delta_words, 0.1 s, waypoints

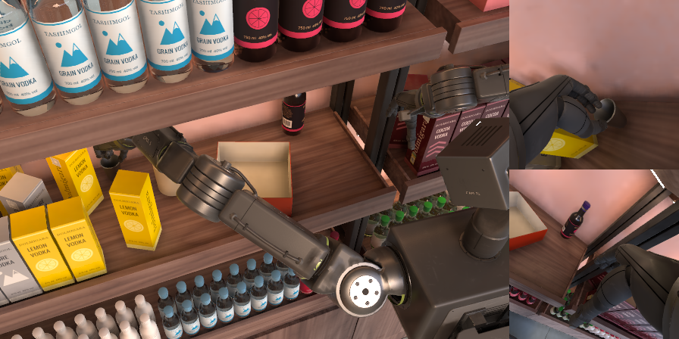R 299 762 784, 0 100 0, -25 0 97, 81, tips 13 -10 103, 18 89 104, 3 90 105, -11 90 102, -24 88 86. L -344 945 876, -11 99 5, 90 12 -43, 18, tips 13 -24 104, 20 -55 106, 5 -55 105, -8 -34 56, -18 -32 50. Camera 1034, 0 75 66, 100 0 0

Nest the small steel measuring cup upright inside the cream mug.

R right 0 tipaway 0 L down 29 away 1 tipaway 0 close 11t500495500i500507500m500506500r500500499l500500500
